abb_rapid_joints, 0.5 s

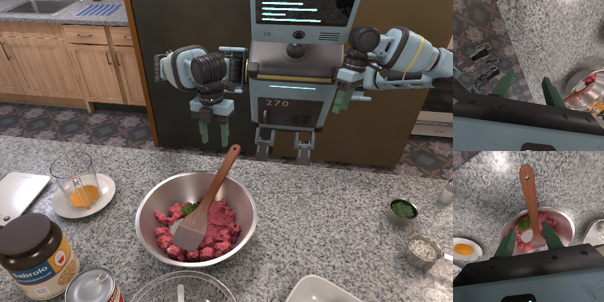R joints 142 34 -86 78 -77 103 -119, 577 -212 236, 13 6 -99, 24 97 9, 52. L joints 149 44 -76 122 -64 97 -36, 376 148 252, 23 -14 -96, 84 -48 27, 58. Torso joints 387. Camera 1286 -37 798, -76 -15 -64, -18 98 -2
T_ROB_R: MoveAbsJ [142.0,34.2,-86.4,77.9,-77.0,102.6,-119.5], vmax, fine, tool0;
T_ROB_R: g_MoveTo 52.3;
T_ROB_L: MoveAbsJ [149.2,44.4,-75.6,121.8,-63.9,97.3,-36.3], vmax, fine, tool0;
T_ROB_L: g_MoveTo 58.0;
Set_torso [387.5];

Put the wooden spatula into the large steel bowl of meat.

Stop;
